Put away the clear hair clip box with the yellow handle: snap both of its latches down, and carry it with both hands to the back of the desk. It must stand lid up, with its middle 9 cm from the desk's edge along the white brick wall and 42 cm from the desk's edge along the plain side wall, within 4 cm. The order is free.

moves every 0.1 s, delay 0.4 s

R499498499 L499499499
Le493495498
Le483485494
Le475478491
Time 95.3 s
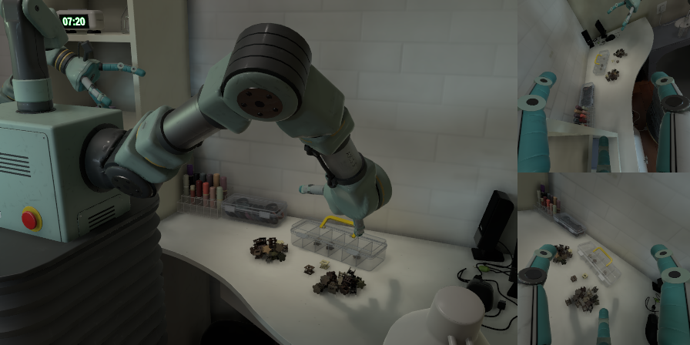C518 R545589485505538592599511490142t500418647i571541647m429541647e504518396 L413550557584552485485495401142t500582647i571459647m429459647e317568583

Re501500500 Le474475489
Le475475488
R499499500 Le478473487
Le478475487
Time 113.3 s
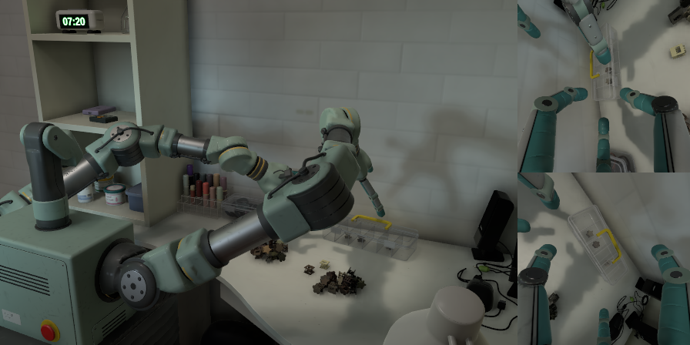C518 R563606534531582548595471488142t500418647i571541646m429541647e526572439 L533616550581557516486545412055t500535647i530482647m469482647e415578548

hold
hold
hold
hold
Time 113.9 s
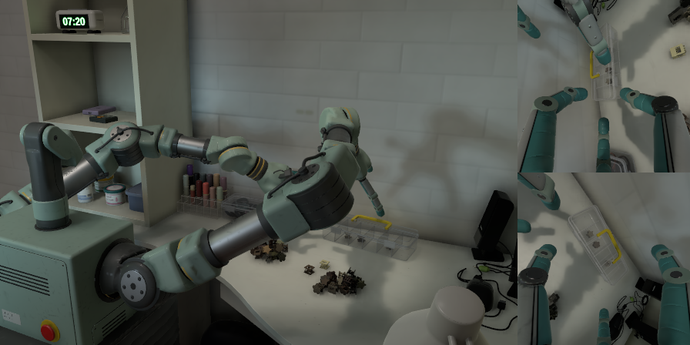C518 R562606534531582548595471488142t500418647i571541646m429541647e526572439 L533616550581557517486545412055t500535647i530482647m469482647e415578548

done
